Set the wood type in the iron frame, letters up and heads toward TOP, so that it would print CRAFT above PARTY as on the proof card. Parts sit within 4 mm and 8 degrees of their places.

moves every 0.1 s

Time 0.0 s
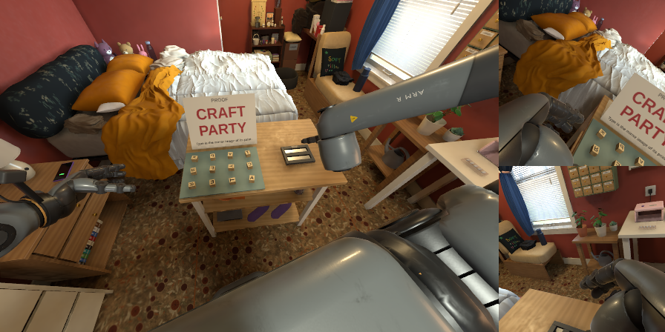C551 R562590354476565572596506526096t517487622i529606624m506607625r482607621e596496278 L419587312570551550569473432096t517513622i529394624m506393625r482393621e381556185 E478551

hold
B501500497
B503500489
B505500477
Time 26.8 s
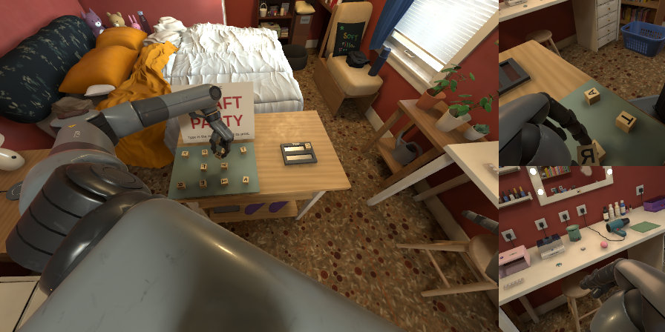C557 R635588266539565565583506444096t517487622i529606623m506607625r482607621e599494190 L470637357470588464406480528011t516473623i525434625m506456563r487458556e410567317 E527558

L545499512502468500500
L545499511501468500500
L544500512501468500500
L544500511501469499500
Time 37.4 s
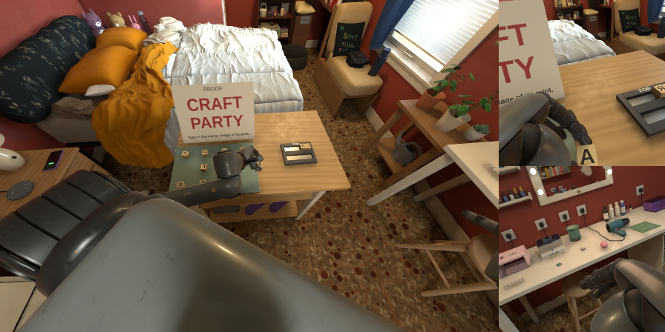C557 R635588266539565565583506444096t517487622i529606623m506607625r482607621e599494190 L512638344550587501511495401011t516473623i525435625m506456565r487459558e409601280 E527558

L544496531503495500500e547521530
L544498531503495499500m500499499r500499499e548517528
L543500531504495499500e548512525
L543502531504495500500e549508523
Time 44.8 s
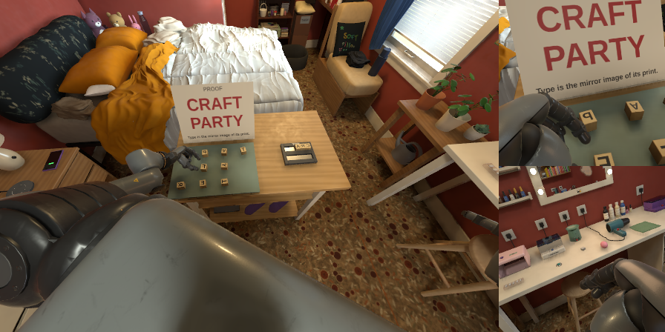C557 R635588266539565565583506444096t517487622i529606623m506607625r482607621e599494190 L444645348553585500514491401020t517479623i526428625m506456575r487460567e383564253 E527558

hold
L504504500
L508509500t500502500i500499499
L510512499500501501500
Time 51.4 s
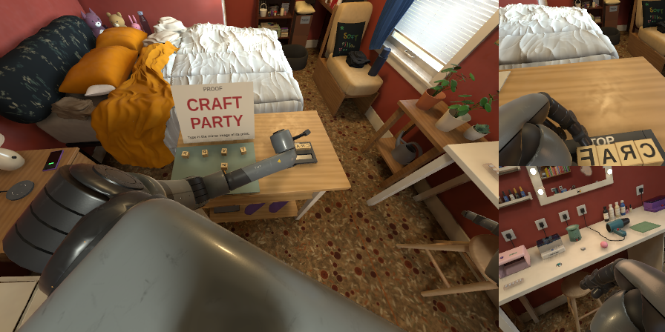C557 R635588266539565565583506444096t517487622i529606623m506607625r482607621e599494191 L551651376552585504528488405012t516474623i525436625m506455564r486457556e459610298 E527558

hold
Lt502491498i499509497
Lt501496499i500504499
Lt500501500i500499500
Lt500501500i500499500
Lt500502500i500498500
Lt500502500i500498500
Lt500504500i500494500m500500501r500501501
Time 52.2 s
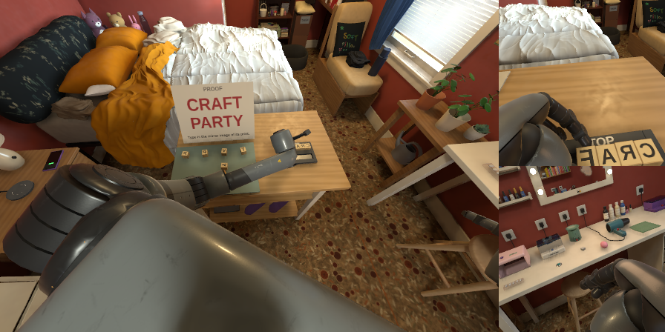C557 R635588266539565565583506444096t517487622i529606623m506607625r482607621e599494191 L551651376552585504528488405016t516477623i525434625m506455564r486457556e459610298 E527558

Lt501504500i501493500m500501505r500501505
Lt501502500i501493500m500502507r500503506
Lt501500500i501495500m500501507r500502507
Lm500500506r500501505
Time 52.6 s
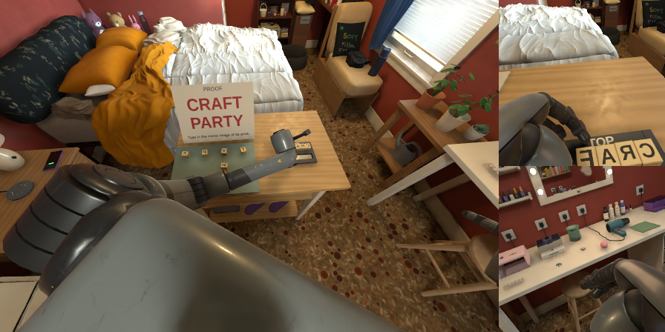C557 R635588266539565565583506444096t517487622i529606623m506607625r482607621e599494191 L551651376552585504528488405021t517480623i526427625m506457571r487460563e459610298 E527558

L500494500m500499504r500500504
L498486500
L489478499500499500500i500501500
L477475498500498500500i500502500m500500501e479501498
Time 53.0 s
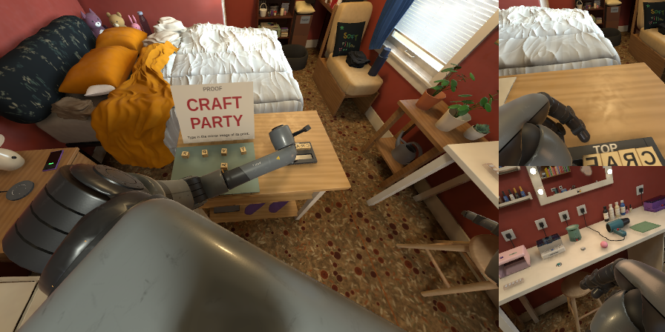C557 R635588266539565565583507444096t517487622i529606623m506607625r482607621e599494190 L548644375552585505529488405022t517479623i526426625m506456574r487460566e457610298 E527558

L462478496501497499500i500503500e468502494
L452484495501497499500
L446490495500497499500
L445494495500497500500
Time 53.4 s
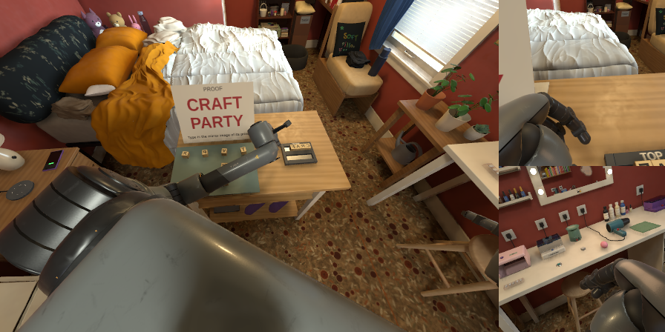C557 R635588266539565565583506444096t517487622i529606623m506607625r482607621e599494190 L528638374553585508533489406020t517479623i526428625m506456575r487460566e442611293 E527558

L445498494501497500500
L446500494501497500500e459495476
L445503495501496500500e460492475
L446505495501496499500
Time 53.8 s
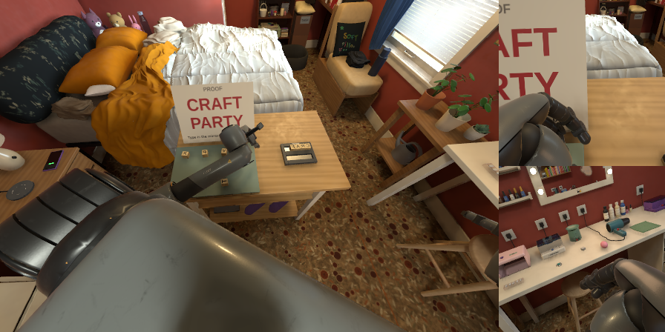C557 R635588266539565565583507444096t517487622i529606623m506607625r482607621e599494191 L504638372552584513538490408020t517479623i526428625m506456575r487460566e425610283 E527558

L452509495500497499500
L459512496500498500500
L472513497500498500500
L484513498
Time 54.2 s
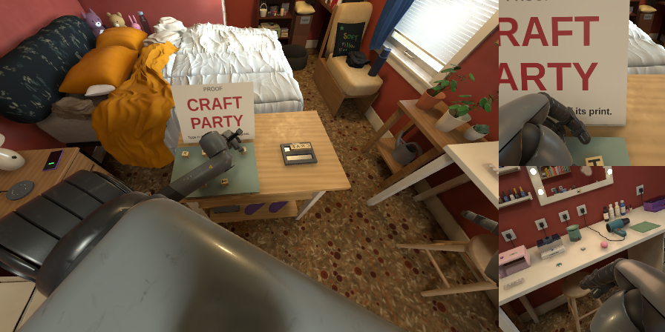C557 R635588266539565565583506444096t517487622i529606623m506607625r482607621e599494191 L490642370553584514540490409020t517479623i526428625m506456575r487460566e415606273 E527558

L493509500
hold
hold
hold
L504505500501500500500t500501500i500498500
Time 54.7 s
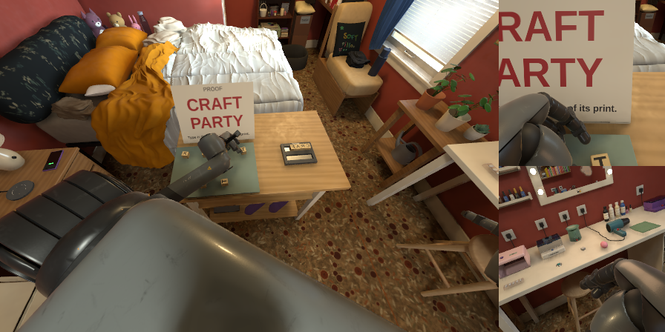C557 R635588266539565565583506444096t517487622i529606623m506607625r482607621e599494191 L488645370553584514540490409020t517479623i526428625m506456575r487460566e414606272 E527558

L507510502
L508513503501499500500
L508513502e507504503
L506510501
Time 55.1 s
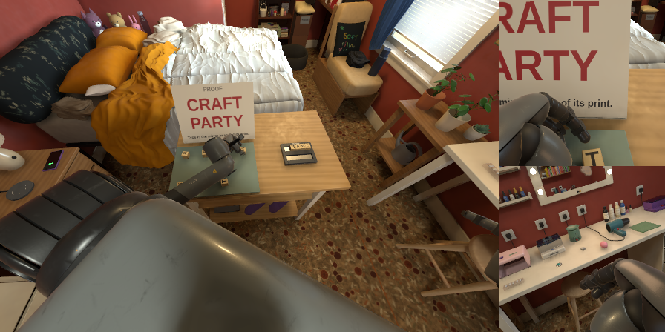C557 R635588266539565565583507444096t517487622i529606623m506607625r482607621e599494190 L491650371553584516541491409022t517480623i526427625m506456575r487460566e417608272 E527558

L503507501
L502503500
L501501500
hold
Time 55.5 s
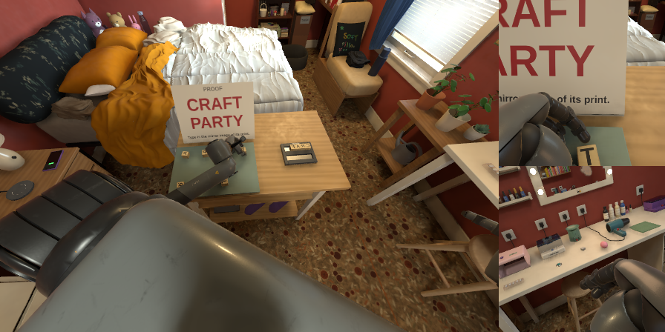C557 R635588266539565565583506444096t517487622i529606623m506607625r482607621e599494190 L492651371553584516541491409022t517480623i526427625m506456575r487460566e418609272 E527558

hold
Lt500496500i500504500
hold
Li500504500
Lt500497500i500504500
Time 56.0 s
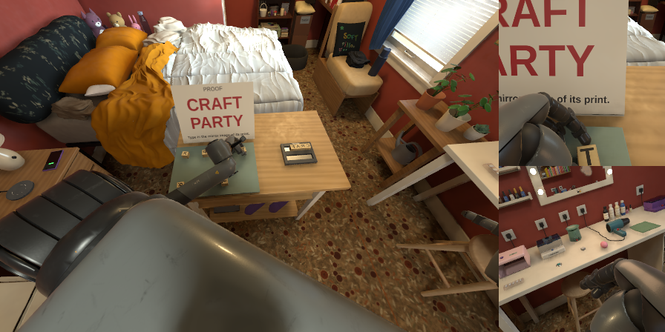C557 R635588266539565565583506444096t517487622i529606623m506607625r482607621e599494191 L492651371553584516541491409016t517477623i526431625m506456575r487460566e418609272 E527558

Li500504500
Lt500497500i500504500
Lt500497500i500504500
Lt500500501i500501500
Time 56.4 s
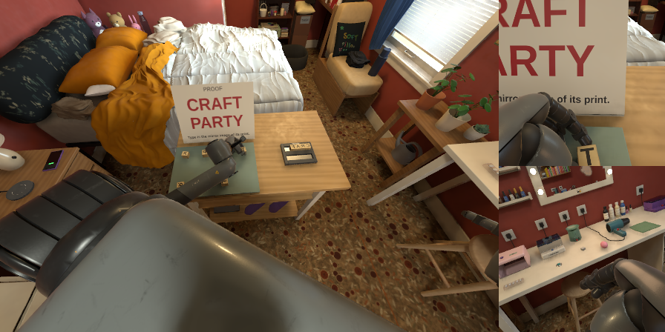C557 R635588266539565565583506444096t517487622i529606623m506607625r482607621e599494191 L492651371553584516541491409013t517475623i525434625m506456575r487460566e418609272 E527558

Lt501496499i500505498m500500499r500500499
Lt501491498i499509497m500500497r500500497
L500496500t501489497i499510497
L500489500t501488497i499510497m500500497r500500497
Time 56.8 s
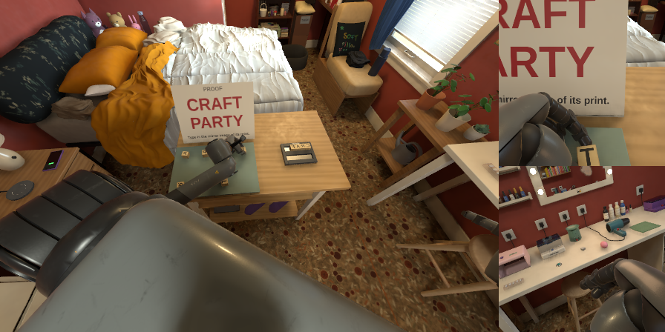C557 R635588266539565565583506444096t517487622i529606623m506607625r482607621e599494190 L492650371553584516541491409012t516474623i525435624m506456572r487460564e418609272 E527558

L506480500m500500497r500500497
L516473501501501501500t502490498m500500497
L530473502502503501500m500500497r500500497
L543479503503504501500e522506522
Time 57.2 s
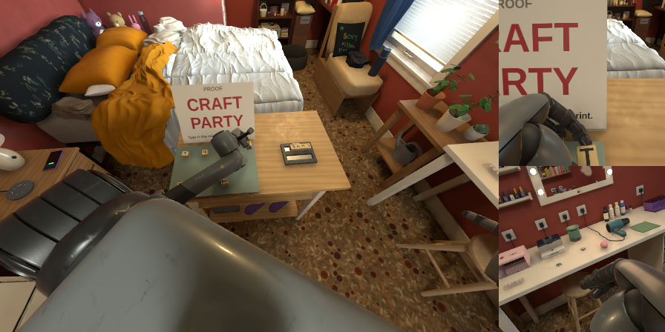C557 R635588266539565565583506444096t517487622i529606623m506607625r482607621e599494191 L502640372552584516539493408011t516474623i525435624m506456568r487460560e421609277 E527558

L552487504504504501500m500500497r500499497e529507524
L555493504504504500500e534508522
L555499503504504500500e535507520
L555503503505504500500m500500497r500499498e536504518
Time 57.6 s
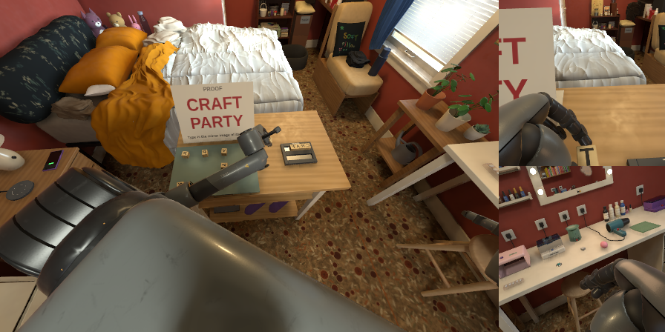C557 R635588266539565565583506444096t517487622i529606623m506607625r482607621e599494190 L525638373552583518534499406011t516474623i525435624m506456566r487459558e435612286 E527558

L551507503505504500500
L545510503504504500500
L534513502503503500500
L520514501
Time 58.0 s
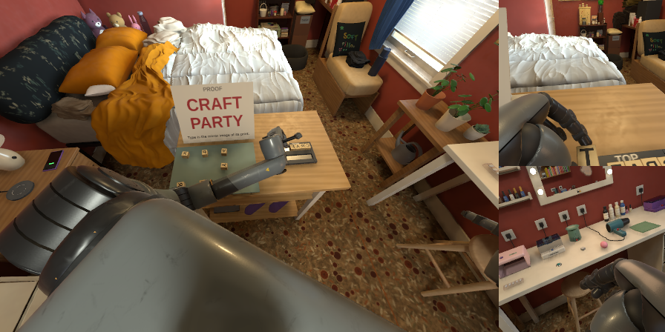C557 R635589266539565565582507444096t517487622i529606623m506607625r482607621e599494190 L542643374553583520529504404011t516474623i525435624m506456564r486458556e448613291 E527558

L509511500
L502505500
hold
L499501500t503489498m500499500r500499500
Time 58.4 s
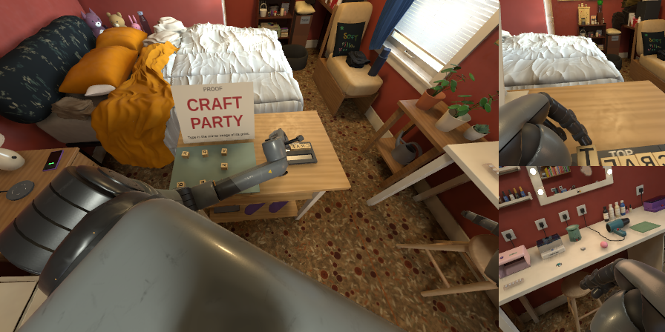C557 R635588266539565565583506444096t517487622i529606623m506607625r482607621e599494191 L544645374553582520529504404011t516474623i525435624m506456564r486458556e451613291 E527558

hold
L500501500
L500503500500500499500
L501505500500500498500
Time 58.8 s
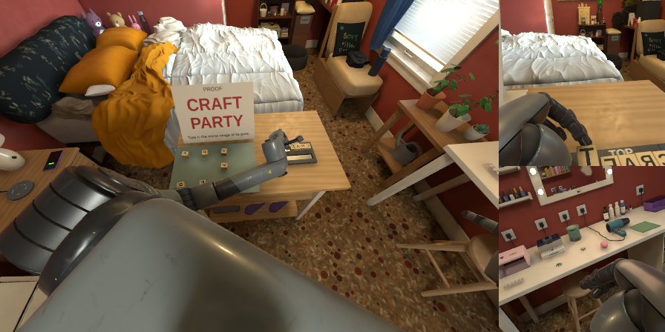C557 R635589266539565565583506444096t517487622i529606623m506607625r482607621e599494191 L544646374554582520529504404012t516473623i525435624m506455564r486457556e451614291 E527558

L501506500500500498500
L501505500
L502505500500500499500
L503504500
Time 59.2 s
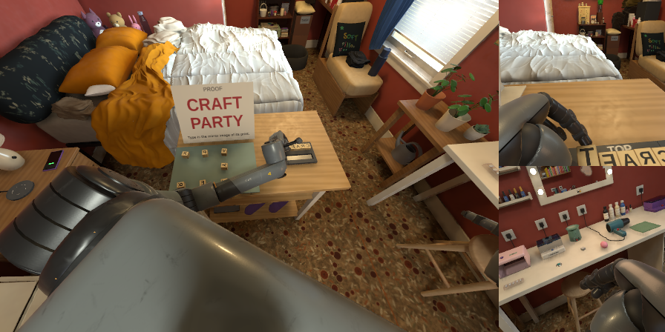C557 R635589266539565565583506444096t517487622i529606623m506607625r482607621e599494190 L544648374555581520529504404012t516473623i525435624m506455564r486457556e451614290 E527558

L503504500
L502504500
L500504499
L500502498
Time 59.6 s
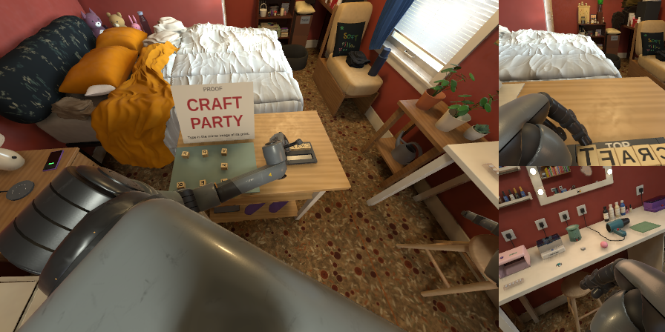C557 R635589266539565565583506444096t517487622i529606623m506607625r482607621e599494190 L545650374556581520529503404012t516473623i525435624m506455564r486457556e452614290 E527558

L500502498498500500500
L500502500496500500500
L500502502493500501500e502497509
L500503503490500502500
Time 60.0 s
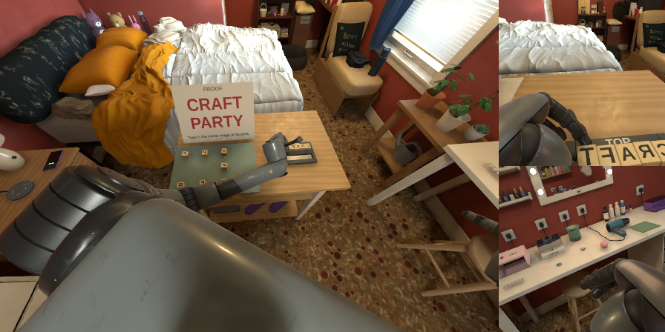C557 R635588266539565565583507444096t517487622i529606623m506607625r482607621e599494191 L545651374555583514529496404011t516473623i525435624m506455564r486457556e453613291 E527558

L500503503491500502500
hold
hold
L500501500t503490498
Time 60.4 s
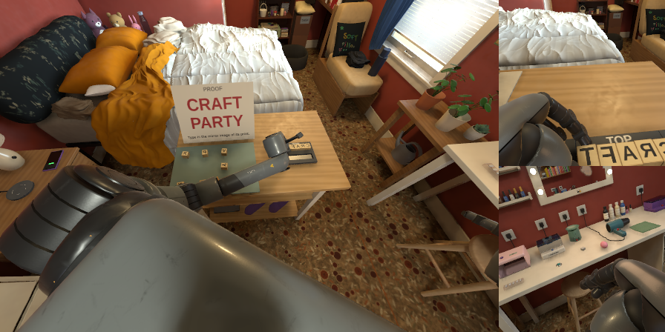C557 R635588266539565565583506444096t517487622i529606623m506607625r482607621e599494191 L545651375554584509529491405012t517473623i525435624m506455564r486457556e454613293 E527558

Lt501495499i499505499
Lt499500500i500499500
Lt500501500
Lt500502500i500499500
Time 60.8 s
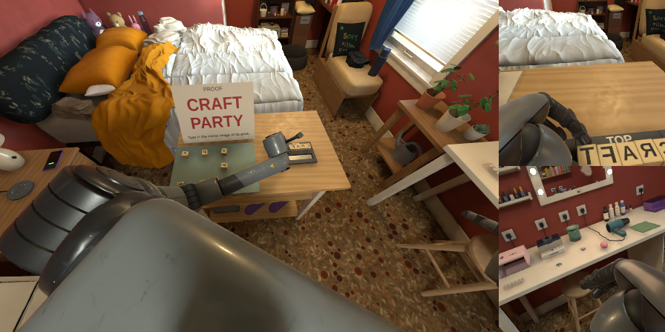C557 R635588266539565565583506444096t517487622i529606623m506607625r482607621e599494191 L545651375554584509529491405014t517474623i525433625m506455564r486457556e454613293 E527558

Lt500503500i500499500
Lt499504500i500497500
Lt499504500
Lt499504500i500499500
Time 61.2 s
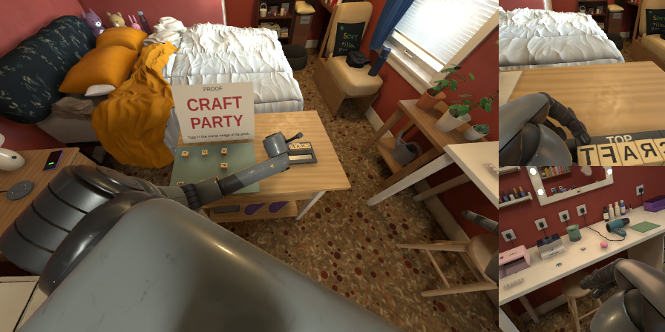C557 R635588266539565565583506444096t517487622i529606623m506607625r482607621e599494191 L545651375554584509529491405018t517477623i526430625m506455564r486457556e454613293 E527558

hold
Lt499503500
L500496500
L500488500
L491481500i500499500m500501503r500501503
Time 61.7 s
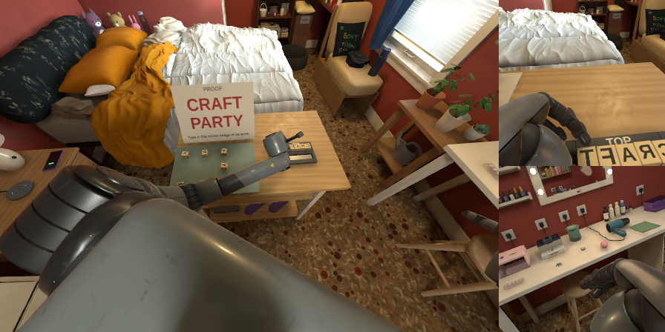C557 R635588266539565565583506444096t517487622i529606623m506607625r482607621e599494190 L545649375554584509529491405020t516480623i526430625m506455564r486457556e454612293 E527558

L477477499t500499500m500500506r500502506
L462480497i500498500m500500506r500503506
L451485496499500500500m500500506r500502506e460498489
L445490496m500500505r500501505e455496486
